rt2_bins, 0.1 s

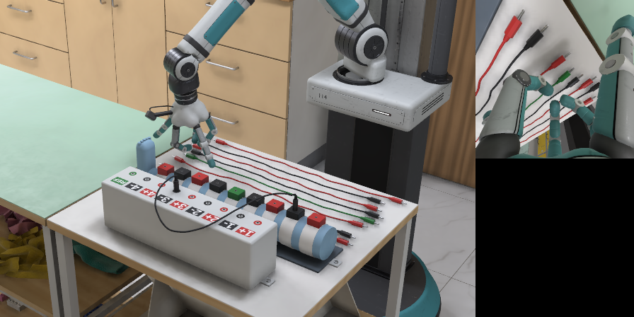R 507 -244 48, -18 0 -98, -97 17 17, 18, tips 0 -17 132, 111 -36 131, 10 14 132, -10 14 133, -113 -37 129. Base. Camera 1972 957 1006, -72 -52 -46, -59 81 1

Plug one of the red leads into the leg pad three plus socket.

0 128 128 128 128 128 128 226 128 128 128 128 128 128 128 128 128 128 128 128 128 128 128 128 128 128
